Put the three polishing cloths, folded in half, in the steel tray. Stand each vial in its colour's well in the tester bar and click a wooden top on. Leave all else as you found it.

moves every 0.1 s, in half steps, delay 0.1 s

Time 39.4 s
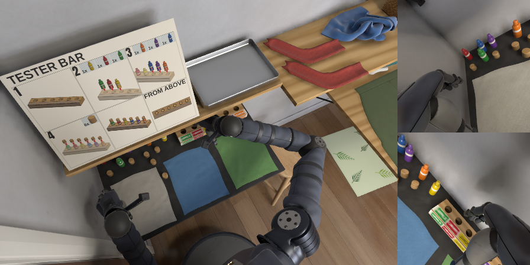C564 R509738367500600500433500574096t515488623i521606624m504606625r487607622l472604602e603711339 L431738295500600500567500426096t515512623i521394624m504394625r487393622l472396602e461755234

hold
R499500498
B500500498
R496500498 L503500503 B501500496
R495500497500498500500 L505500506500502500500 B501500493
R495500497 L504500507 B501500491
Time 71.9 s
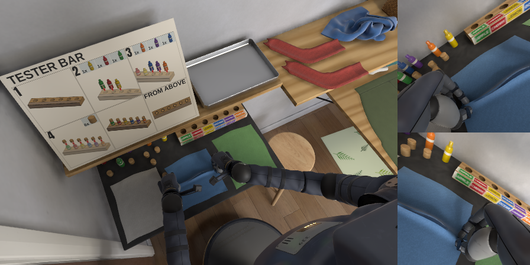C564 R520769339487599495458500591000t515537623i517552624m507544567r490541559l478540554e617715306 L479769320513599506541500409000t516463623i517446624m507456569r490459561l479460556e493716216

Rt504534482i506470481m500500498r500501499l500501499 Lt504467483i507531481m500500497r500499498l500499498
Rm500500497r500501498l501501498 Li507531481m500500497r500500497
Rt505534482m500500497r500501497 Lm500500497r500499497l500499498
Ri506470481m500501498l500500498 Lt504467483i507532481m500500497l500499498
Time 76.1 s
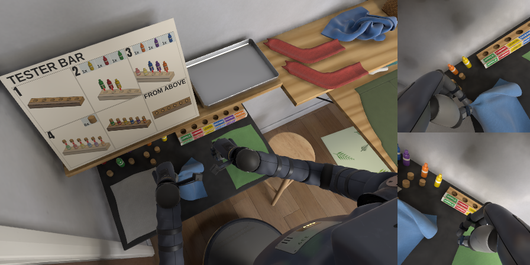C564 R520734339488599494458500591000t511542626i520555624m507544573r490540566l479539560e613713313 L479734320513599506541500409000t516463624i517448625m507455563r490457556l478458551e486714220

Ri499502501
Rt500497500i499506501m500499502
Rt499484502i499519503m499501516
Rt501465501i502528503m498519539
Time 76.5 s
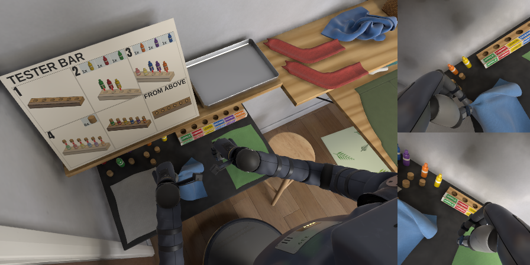C564 R520734339488599494458500591000t512541626i518560626m507543575r490540566l479539560e613713313 L479734320513599506541500409000t516463624i517448625m507455563r490457556l478458551e486714220

Rt503458499i505534500m499543546
Rt503462496i506525498m501552532
Ri504517497m502538511
Ri502510497m501520500
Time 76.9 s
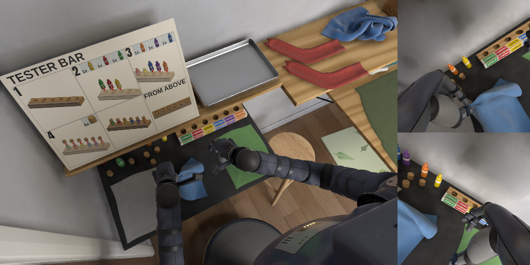C564 R520734339488599494458500591075t514499626i522595627m505583625r490540566l479539560e613713313 L479734320513599506541500409000t516463624i517448625m507455563r490457556l478458551e486714220

Ri500506498m500511499
Rm500507500
R500502500t500510501i500491501m500492500
R497506500500502500500t500516501i500484501m500488500 L500502500
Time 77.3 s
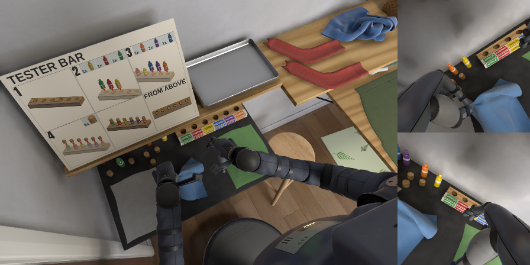C564 R520734339488599494458500591096t515489623i524605624m506605625r490540566l479539560e613713313 L479734320513599506541500409000t516463624i517448625m507455563r490457556l478458551e486714220

R492510499500506500500t500514501i500486501m500488500 L500504500
R489516499500508497500t500512500i500489500m500488500 L500506500
R487520500502508496500t500513500i500489500m500488500 L500506500
R487520500502508499500t500513500i500489500m500488500 L500506500
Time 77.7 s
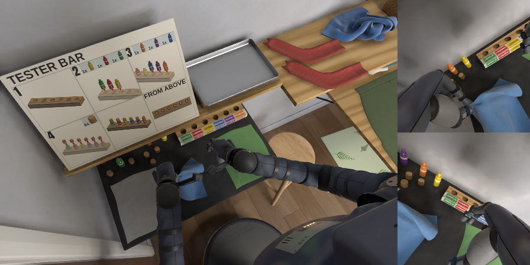C564 R519737339488599495462500592068t515505625i524588626m506590625r490540566l479539560e611713312 L479735320513599506541500409000t516463624i517448625m507455563r490457556l478458551e486714219

R487520500502508499500t500511500i500488500m500488500 L500506500
R486520499500508497500t501500500i500499500m500499500 L503504500
R486518499500508497500t501511498i499494499m500494499r500500498l500500499 L501504502
R487520500502508499500t500503500i500496500m500495500r499500500l501500500 L500506500
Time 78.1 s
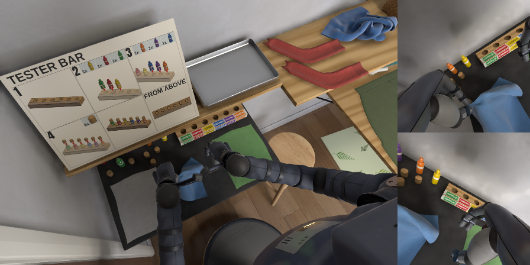C564 R515741339490599496468500595043t515518625i524575626m506577625r490540566l479539560e607714310 L479736320513599506541500409000t516463624i517448625m507455563r490457556l478458551e487714219

R487520500502508499500t500503500i500496500m500495500r500500501l501500500 L500506500
R487520500500508497500t500505499i500496499m500497499r500500501 L500506500
R486518499502508499500t500499500i500500499m500499500 L500506500
R486518499502508499500t500499500i500501500 L500508500
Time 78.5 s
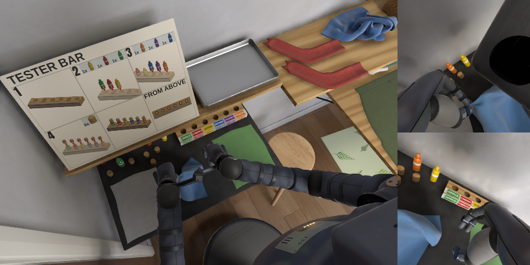C564 R512746339492600497474500597031t515525624i523570625m506571625r490540566l479539560e602714307 L479738320513599506541500409000t516463624i517448625m507455563r490457556l478458551e487714219

R485520497500508497500 L501508502
R486520496500508497500 L501506502
R485518494502506499500 L501504502
R485518494502506499500e483494504 L500506500
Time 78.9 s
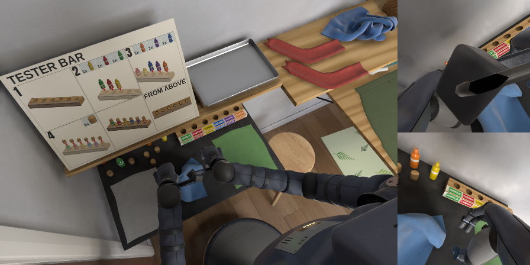C564 R509750338493600498480500598034t515523624i524572625m506571625r490540566l479539560e598714305 L479739321513599506541500409000t516463624i517448625m507455563r490457556l478458551e488714219

R485518494500506500500e482492510 L500506500
R486518496500506500500e482492507 L501506502
R486518496500506497500e480492507 L501506502
R487516497500506497500e480492507 L500506500
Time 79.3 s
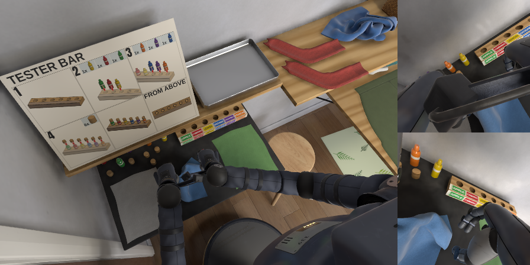C564 R506755337494600499484500599034t515523624i524572625m506571625r490540566l479539560e594712306 L479741321513599506541500409000t516463624i517448625m507455563r490457556l478458551e488715219

R489514496500506500500e484492506 L500504500
R490510498500504500500e488492507 L501502502
R493508498500502500500e489494509 L501502502
R497504500500502500500
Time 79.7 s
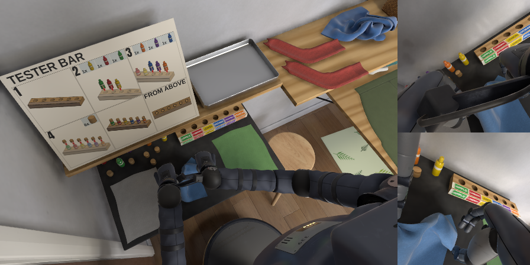C564 R503758337495600500488500599034t515523624i524572625m506571625r490540566l479539560e590710308 L479742321513599506541500409000t516463624i517448625m507455563r490457556l478458551e488715219

hold
hold
R502500496500496500500
R504500492500492500500e510498515
